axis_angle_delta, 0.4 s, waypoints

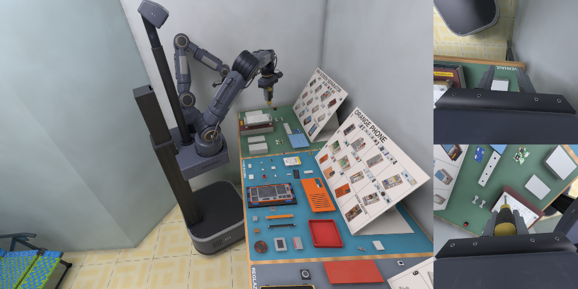R 480 -96 226, 0 0 -100, -96 -27 0, 29. L 365 222 122, 0 0 -100, 42 91 0, 44. Base. Camera -142 -1081 766, 21 79 -57, 91 -37 -19

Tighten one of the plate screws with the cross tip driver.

right position: 0.0 0.1 -0.3; rotation: 0.00 0.00 -1.00 55.0; gripper: 0.0
left position: 0.1 0.0 0.0
base: 0.0 0.0 0.0
